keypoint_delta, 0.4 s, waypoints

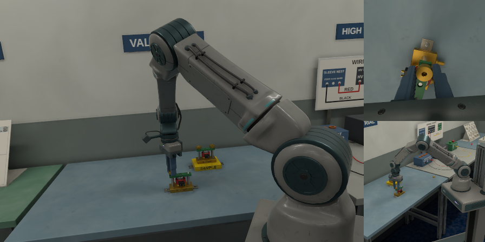R -64 409 888, 0 100 0, -42 0 91, 24. Base. Camera 489, -1 24 97, 100 6 0

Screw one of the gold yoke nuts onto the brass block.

R498498500466500509536500489 B500500500
